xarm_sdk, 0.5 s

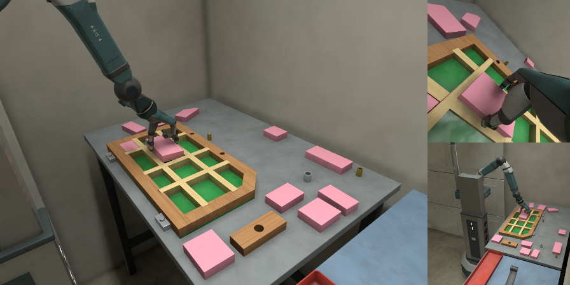R 62 -516 57, -1 10 -99, -1 -99 -10, 51, tips 15 1 124, 15 88 125, 6 44 67. Base. Camera -747 -164 524, 72 -50 -48, -59 -81 -5
arm.set_servo_cartesian([61.6, -516.5, 56.7, -174.0, 0.5, -0.5])
arm.set_gripper_position(447)
arm.move_thumb(14.8, 0.5, 124.3)
arm.move_index(14.7, 88.4, 125.1)
arm.move_middle(6.3, 43.7, 67.2)
base.move(0.0, 0.0, 0.0)

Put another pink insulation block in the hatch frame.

arm.set_servo_cartesian([55.4, -519.4, 52.8, -174.1, 0.6, -0.6])
arm.set_gripper_position(317)
arm.move_thumb(14.9, 5.4, 124.6)
arm.move_index(14.9, 83.7, 125.3)
arm.move_middle(6.3, 43.7, 67.1)
